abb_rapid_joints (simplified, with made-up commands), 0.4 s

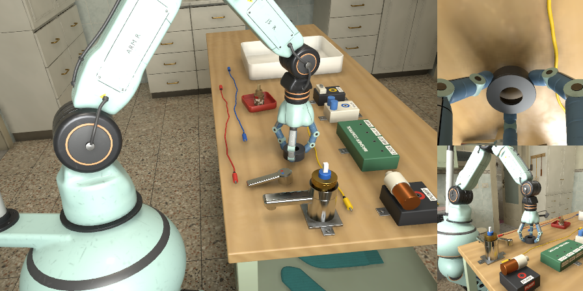R joints 60 30 106 12 41 63, 218 -421 22, 0 1 -100, -67 -74 0, 49, tips 0 -31 145, 28 17 146, -30 17 146. Torso joints 246. Base. Camera -596 -329 562, 84 11 -54, 9 -99 -7
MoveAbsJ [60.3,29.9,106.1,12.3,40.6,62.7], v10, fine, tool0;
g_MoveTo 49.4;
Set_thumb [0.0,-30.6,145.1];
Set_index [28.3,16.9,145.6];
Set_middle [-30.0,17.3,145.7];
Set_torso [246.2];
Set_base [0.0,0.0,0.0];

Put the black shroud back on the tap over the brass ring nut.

MoveAbsJ [61.5,23.1,103.7,10.6,49.6,61.7], v200, fine, tool0;
g_MoveTo 34.3;
Set_thumb [0.0,11.9,117.8];
Set_index [-22.4,-12.3,98.5];
Set_middle [21.2,-12.1,99.6];
Set_base [-0.2,0.0,0.0];
